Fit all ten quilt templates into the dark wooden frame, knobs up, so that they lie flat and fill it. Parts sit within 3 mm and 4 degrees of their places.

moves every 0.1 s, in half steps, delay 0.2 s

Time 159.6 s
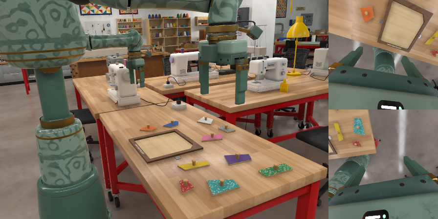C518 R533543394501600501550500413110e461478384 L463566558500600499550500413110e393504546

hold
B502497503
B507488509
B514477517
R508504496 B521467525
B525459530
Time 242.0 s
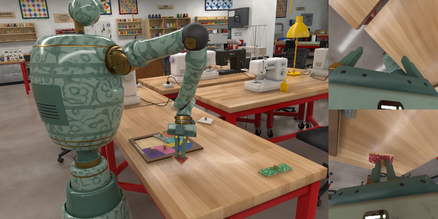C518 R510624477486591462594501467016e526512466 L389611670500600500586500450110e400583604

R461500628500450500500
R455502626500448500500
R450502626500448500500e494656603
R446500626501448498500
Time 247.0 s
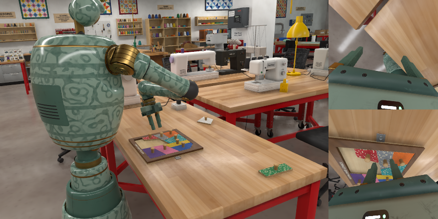C518 R487627568520595478572501569036e524569529 L389611670500600500586500450110e400583604

R614502587531536518500
R614500587530536515500
R613500588531536514500
R615500589534536513500
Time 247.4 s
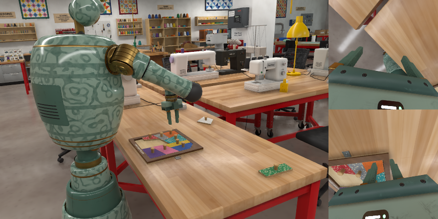C518 R510628586503600494588500548036e527569520 L389611670500600500586500450110e400583604

R615500589535536511500
R616498588535536507500
R614498587535536504500
R605498582531534502500
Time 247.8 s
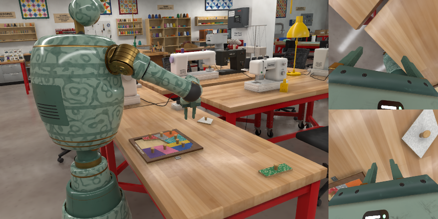C518 R534627605494598517597502524036e526569523 L389611670500600500586500450110e400583604

R592498572528528500500
R563498548520520498500
R534498524512512495500
R514500508
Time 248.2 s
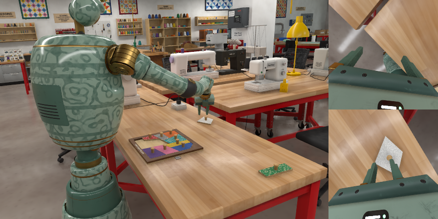C518 R555627621498593538600502502036e523567535 L389611670500600500586500450110e400583604

R503500502
hold
hold
R501508503
R501518505
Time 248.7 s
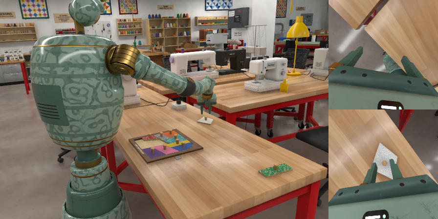C518 R558627623501591541600500499036e522567538 L389611670500600500586500450110e400583604

R501528505
R500534504
R500532500
R500522500500500500500
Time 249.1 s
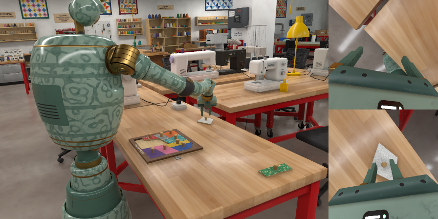C518 R558630624501591541600500499036e520567541 L389611670500600500586500450110e400583604

R501512498
hold
hold
R498498499500500500464
